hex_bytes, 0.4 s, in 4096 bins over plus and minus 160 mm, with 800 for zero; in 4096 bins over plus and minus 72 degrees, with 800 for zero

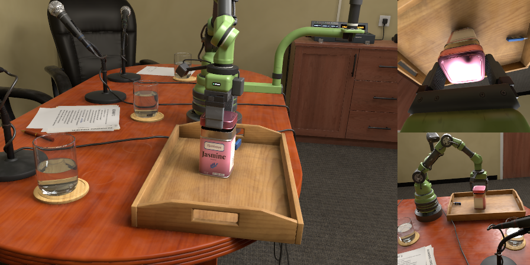R 55 278 878, -2 100 2, 29 -1 96, 81. Camera 1171, 1 34 94, 100 -3 0

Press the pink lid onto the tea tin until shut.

80280088A8008008003DC
